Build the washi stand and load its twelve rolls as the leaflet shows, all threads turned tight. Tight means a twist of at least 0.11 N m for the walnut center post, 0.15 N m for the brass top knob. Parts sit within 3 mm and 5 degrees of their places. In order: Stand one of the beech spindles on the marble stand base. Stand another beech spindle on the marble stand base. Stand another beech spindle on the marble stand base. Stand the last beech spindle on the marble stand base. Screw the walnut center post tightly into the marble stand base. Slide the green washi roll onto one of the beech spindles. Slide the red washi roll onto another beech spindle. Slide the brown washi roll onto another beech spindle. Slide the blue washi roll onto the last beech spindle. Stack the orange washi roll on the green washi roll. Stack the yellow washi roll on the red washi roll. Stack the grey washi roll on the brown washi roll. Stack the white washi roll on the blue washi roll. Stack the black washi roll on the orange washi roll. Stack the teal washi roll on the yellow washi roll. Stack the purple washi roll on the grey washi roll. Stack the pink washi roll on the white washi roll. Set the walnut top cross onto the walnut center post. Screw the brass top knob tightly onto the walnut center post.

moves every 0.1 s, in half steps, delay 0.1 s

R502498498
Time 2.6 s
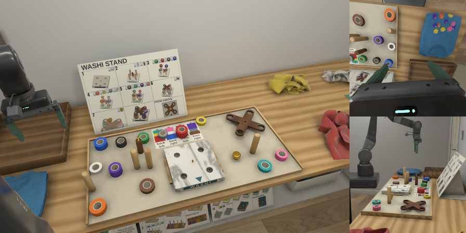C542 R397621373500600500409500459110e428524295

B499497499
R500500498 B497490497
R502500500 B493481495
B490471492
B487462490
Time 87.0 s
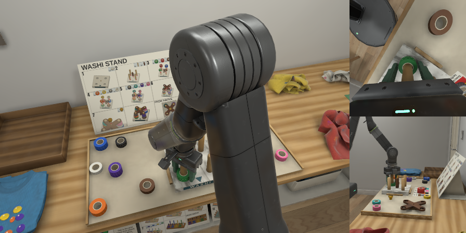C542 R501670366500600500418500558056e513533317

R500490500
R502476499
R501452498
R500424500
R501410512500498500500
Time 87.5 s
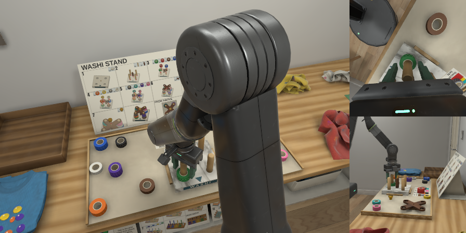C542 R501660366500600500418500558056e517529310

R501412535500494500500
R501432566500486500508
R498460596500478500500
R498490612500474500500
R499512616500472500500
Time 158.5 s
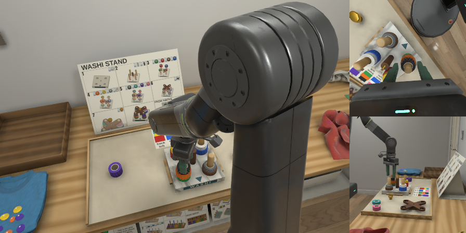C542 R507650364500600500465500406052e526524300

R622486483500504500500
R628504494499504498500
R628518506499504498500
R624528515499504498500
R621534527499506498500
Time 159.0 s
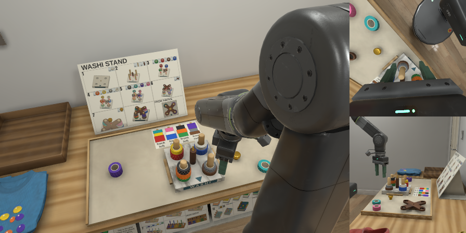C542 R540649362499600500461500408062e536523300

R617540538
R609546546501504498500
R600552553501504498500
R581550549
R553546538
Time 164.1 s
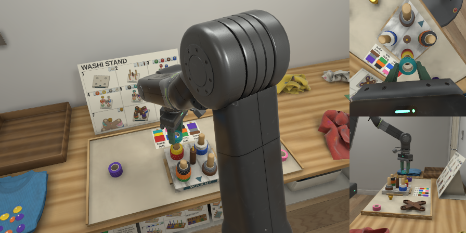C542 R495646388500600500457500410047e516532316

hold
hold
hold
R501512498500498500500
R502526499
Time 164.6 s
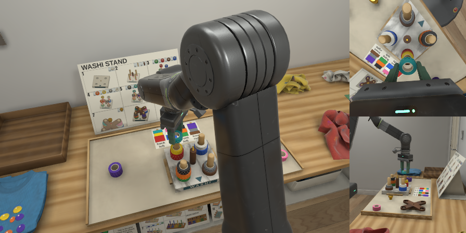C542 R495647388500600500457500410047e516532317

R502540499
R501548498
R501544498
R501532498
R501514498
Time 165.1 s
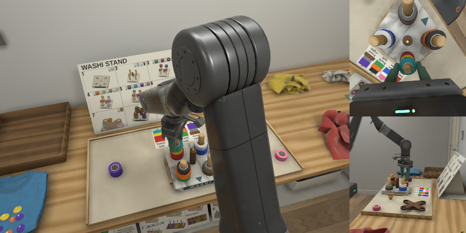C542 R495658388500600500458500409047e513536323

R501502498
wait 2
R500500500500500500510
hold
R499488498
R496476499500502500500
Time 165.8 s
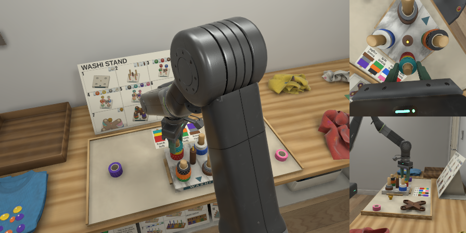C542 R495658388500600500458500409057e513536323

R475468508
R447472518500502500503
R416484518500502500500
R393494511500504500500
R384506497500506500500
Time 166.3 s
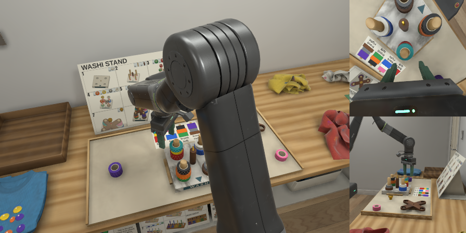C542 R481653392500600500456500410060e506539323

R382514483501506502500
R388522467501506502500
R395526453
R408534441501504502500
R422536438501504502500
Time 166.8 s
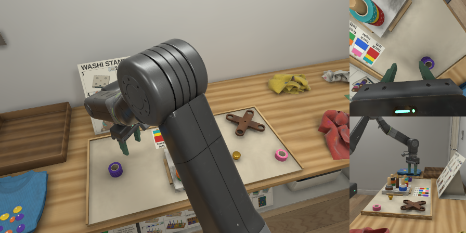C542 R450658384500600500451500413060e490545321

R448538449
R471532466500502500500
R491520482
R498506492
hold
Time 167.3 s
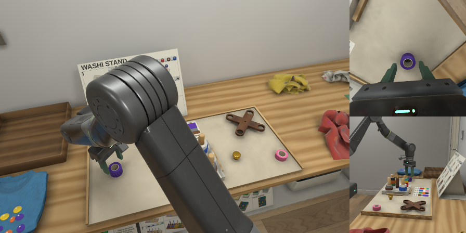C542 R440666374501600500449500414060e483548318

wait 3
R504498499
hold
R504498501
hold
hold
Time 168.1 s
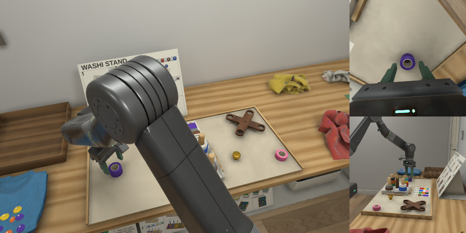C542 R440666375500600500449500414060e483548319

hold
R503514497
R504530499501500502500
R502534499
R502528499
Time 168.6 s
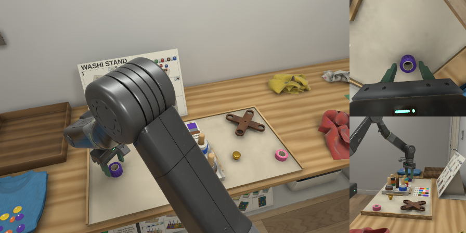C542 R440672375500600500449500414060e482550320

R502516499
hold
hold
R501498498500500500480
hold
hold
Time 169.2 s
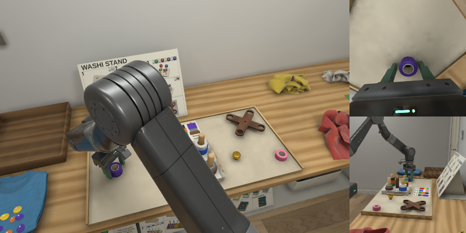C542 R440674374500600500449500414060e481551321

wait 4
R502498499500500500493
hold
R502498499500500500504
hold
hold
hold
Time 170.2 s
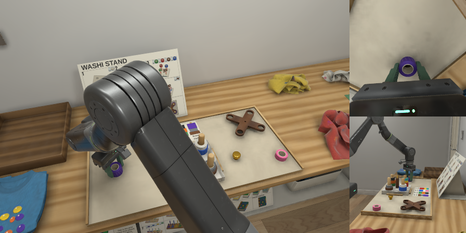C542 R440674375500600500449500414045e481551321

hold
R506480498
R514460498
R538438496
R565422498
R594420496
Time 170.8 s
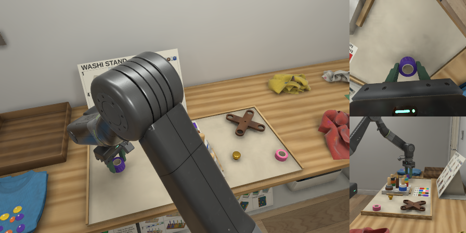C542 R448662374500600500450500414045e489543317

R613430496
R623442495
R628450494
R630458493
R633464495
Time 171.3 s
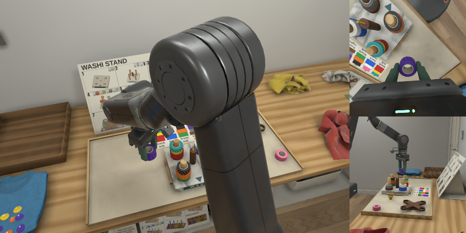C542 R480647373499600500449499414045e512530308

R633470495
R635478494
R633486495
R625496497
R598508497
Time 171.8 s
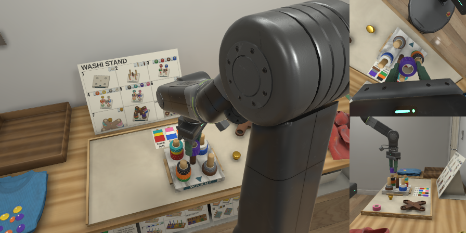C542 R515642372499600500449499414045e528524301

R565516498
R532514498
R510508499
hold
hold
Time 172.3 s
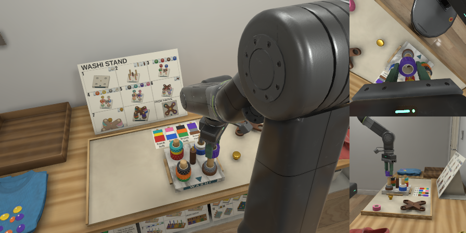C542 R524645372500600500449500414045e530525303

hold
hold
hold
R498500499
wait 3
R501510498
R501522498
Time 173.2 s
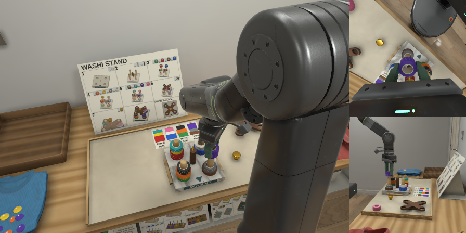C542 R524645372500600500449500414045e530525303

R499532498
R500538500
R500548500
R499552498
R499542498
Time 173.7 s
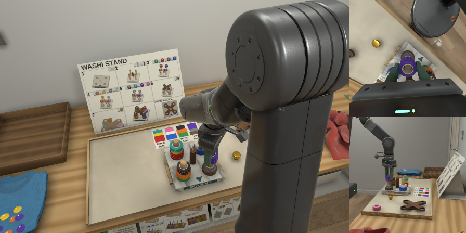C542 R524656371500600500449500414045e527528312

R500526500
R501512498
hold
R501502498
hold
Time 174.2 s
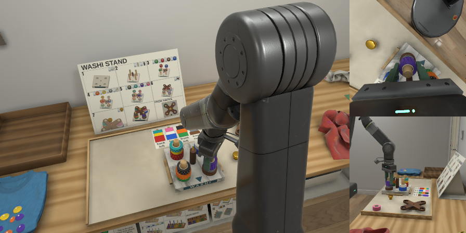C542 R524661372500600500449500414045e526529315

R501502498500500500510
hold
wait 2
R499496498
R499482498
R502464499
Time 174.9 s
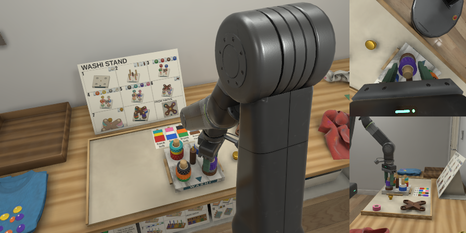C542 R524661371500600500449500414055e526529314

R508436500
R521418503
R555430513500498500500
R590456522500496500500
R615486528500496500500
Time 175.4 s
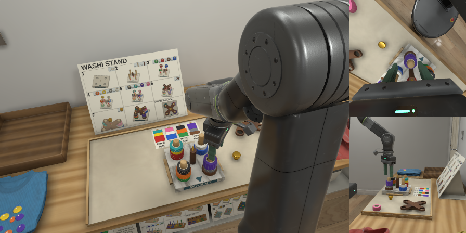C542 R532644373499600500450500413055e534525304

R624508532500496500500
R626526531499496498500
R625538530501494498500
R622546531501494498500
R619552529499496498500
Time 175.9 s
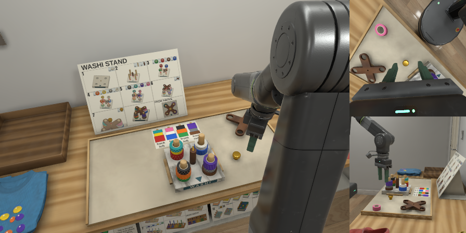C542 R566649382499600500454500411055e545530318

R612560527499496498500
R604564525
R575558518502498499500
R546548511
R519528503501498498500
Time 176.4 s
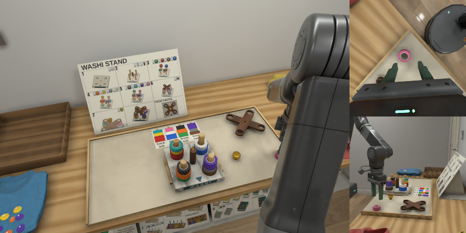C542 R592664388499600500457499410055e559540334

hold
R498500499
hold
hold
hold
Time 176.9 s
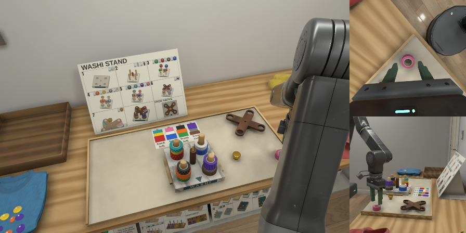C542 R593667389500600500457500409055e559541335

hold
hold
hold
R497498497
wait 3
R498514499
R497532497
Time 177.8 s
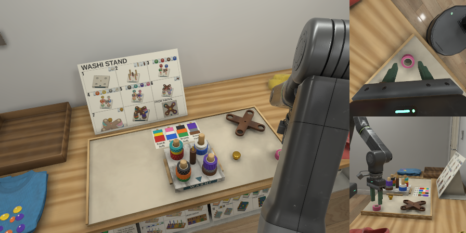C542 R593668389500600500457500409055e559542335

R497538497
R498532499
R499516498
R499504498
hold
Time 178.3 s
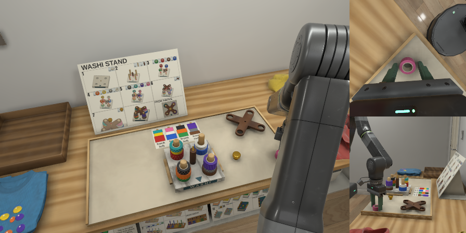C542 R593675389500600500457500410055e560545339

R498498499500500500481
hold
hold
hold
hold
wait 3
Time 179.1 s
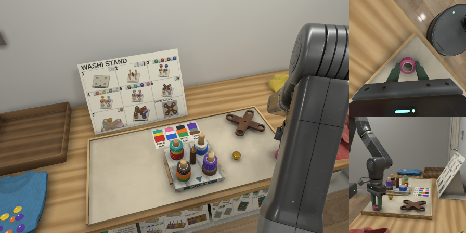C542 R593675389500600500457500409040e560545339

hold
R499498498500500500495
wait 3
R495484497
R487468497
R465450499
R441436503
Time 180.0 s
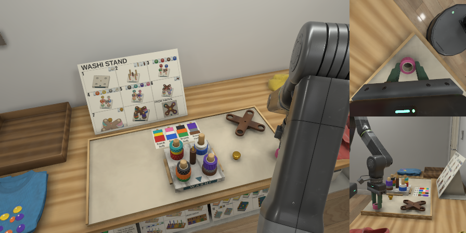C542 R591671389500600500457500410039e557541335

R417432505
R400436505
R390442506
R387448504
R386454505
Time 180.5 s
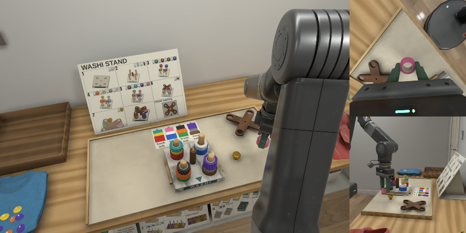C542 R566654391500600500457500410039e543533324

R384460507
R382464508
R382468508
R386476505
R392486505
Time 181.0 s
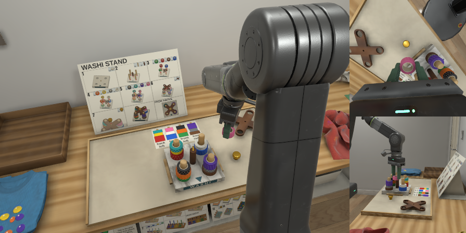C542 R534644393500600500457500410039e530530318

R417500505
R445512504
R475512500
hold
R501500498
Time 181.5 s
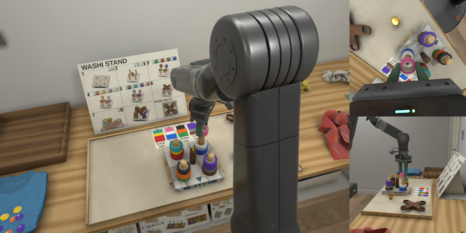C542 R518645394500600500457500410039e525532320

hold
hold
hold
hold
R501500498
R503500497
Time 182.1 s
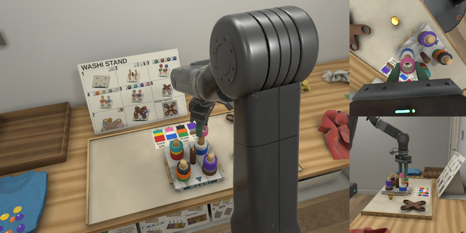C542 R518645394500600500457500409039e525532320

hold
hold
hold
R498512501
R496528501
R498544501
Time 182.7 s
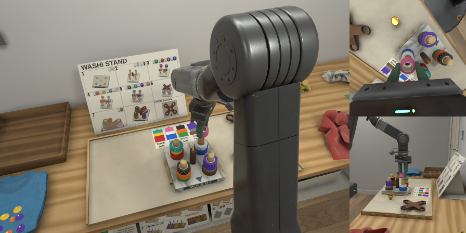C542 R518648394500600500457500410039e524533322

R500552500
R501548498
R499534498
R499516498
hold
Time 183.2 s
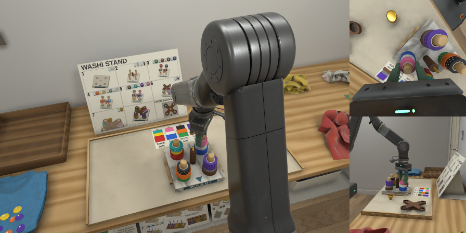C542 R518659394500600500457500410040e522536328

R501500498
hold
R501500498500502500510
hold
R499498498
R499486498
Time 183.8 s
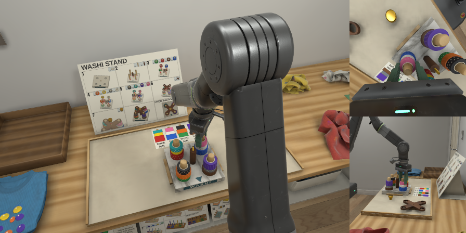C542 R518659394500600500457500410039e522536328

R501470498
R501446498
R502432501
R513442509502504499500
R530464521500510500537
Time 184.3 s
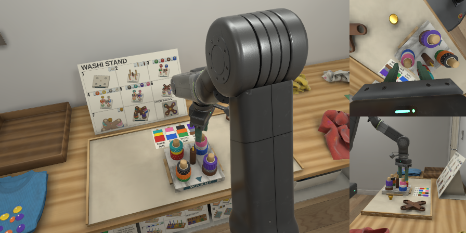C542 R518647395500600500456500410049e525532321

R553486538500524500500
R573504551500536500500
R583516559500542500500
R586522560500544500500
R586526560500546500500
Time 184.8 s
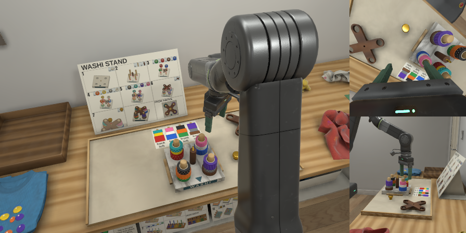C542 R535647407499600500433500426086e532538332

R586530560499546498500
R583536559501544498500
R581540558502542499500
R577544557502540499500
R571548552502536499500
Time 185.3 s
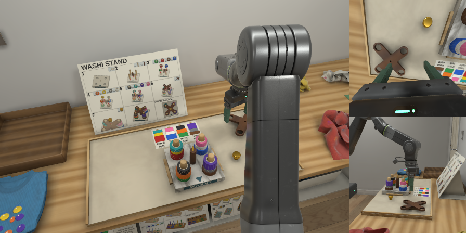C542 R558657424500600500408500460086e542551349

R553546536500524500500
R532538521500512500500
R513522509
hold
R498500499502500499500
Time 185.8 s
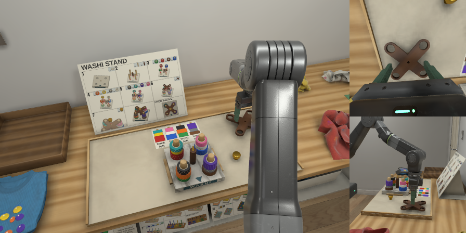C542 R569667432499600500403499475086e547559356

hold
hold
R499498496
hold
hold
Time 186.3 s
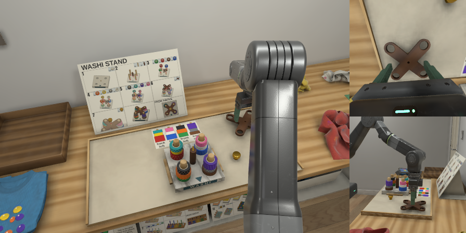C542 R569667432500600500403500475086e547559356

hold
hold
R498498499
hold
R498498499
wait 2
R498514499
R496532499
R495538497
R498532499
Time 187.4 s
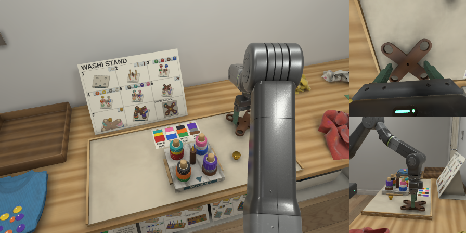C542 R568672432500600500403500475086e546561358

R499518498
hold
hold
R499496498499500498476
hold
